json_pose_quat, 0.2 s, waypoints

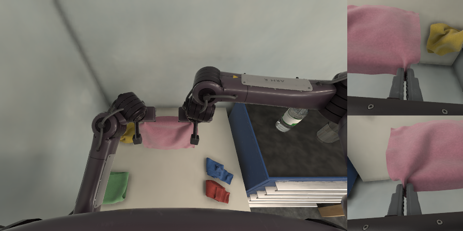R 494 -73 1103, 44 0 -90, 1 100 0, 4. L 495 117 1104, 44 0 -90, 0 100 0, 4. Base. Head 0 54. Camera 129 0 1642, 58 0 -82, 0 -100 0
{"right": {"position": [0.494, -0.073, 1.103], "rotation": [0.223, 0.005, 0.975, 0.001], "gripper": 0.004}, "left": {"position": [0.495, 0.117, 1.104], "rotation": [0.223, 0.001, 0.975, -0.001], "gripper": 0.004}, "base": [0.000, 0.000, 0.000], "head": [0.000, 0.950]}

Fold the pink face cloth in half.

{"right": {"position": [0.486, -0.073, 1.060]}, "left": {"position": [0.487, 0.118, 1.061], "gripper": 0.000}, "head": [0.007, 0.948]}
